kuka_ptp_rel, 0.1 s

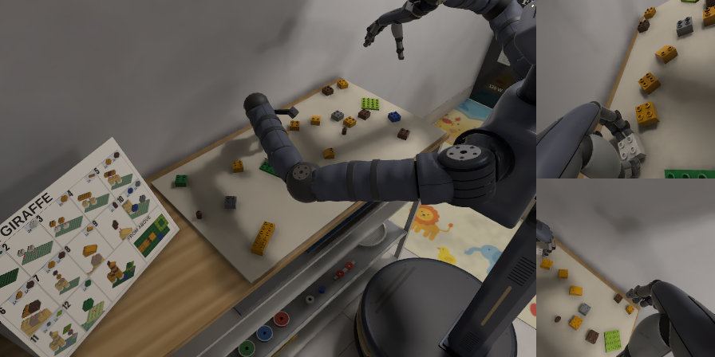R joints 108 42 -76 115 78 -97 71, 494 -134 298, 0 0 -100, 100 0 0, 96, tips 15 -12 123, 21 106 124, 4 106 125, -13 107 122, -28 104 102. L joints 68 32 -63 63 85 -61 -30, 681 170 29, 0 0 -100, -61 79 0, 27, tips 15 -25 124, 24 -67 125, 6 -67 125, -10 -41 64, -21 -39 58. Torso joints 569. Camera -72 937 889, 50 -51 -70, -71 -70 0

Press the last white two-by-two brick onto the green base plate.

L: GRIP(11.2)
L: SET_ring({ring_x 0.0, ring_y 0.0, ring_z -1.3})
L: SET_little({little_x 0.1, little_y -1.0, little_z -1.2})
